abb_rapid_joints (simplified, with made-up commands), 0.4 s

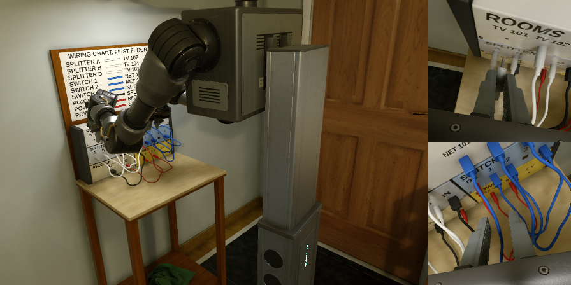R joints 36 4 -35 89 -47 -99 -79, 618 -106 227, 55 -23 -80, -39 -92 -1, 24. L joints 40 0 -18 72 -34 -79 -133, 704 115 216, 49 -5 -87, -10 -99 0, 11. Torso joints 921. Base. Camera -470 803 656, 59 -73 -35, -78 -62 -3
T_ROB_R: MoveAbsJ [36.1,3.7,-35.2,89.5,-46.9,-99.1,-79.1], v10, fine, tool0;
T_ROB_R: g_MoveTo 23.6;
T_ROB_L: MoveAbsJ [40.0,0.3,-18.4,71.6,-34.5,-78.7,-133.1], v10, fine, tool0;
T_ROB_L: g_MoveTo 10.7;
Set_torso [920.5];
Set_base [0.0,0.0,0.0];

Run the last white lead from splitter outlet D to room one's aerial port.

T_ROB_R: MoveAbsJ [34.5,3.4,-31.3,90.1,-46.6,-101.6,-80.8], v60, fine, tool0;
T_ROB_L: MoveAbsJ [41.7,0.9,-20.3,67.8,-32.9,-75.5,-133.2], v40, fine, tool0;
T_ROB_L: g_MoveTo 0.0;
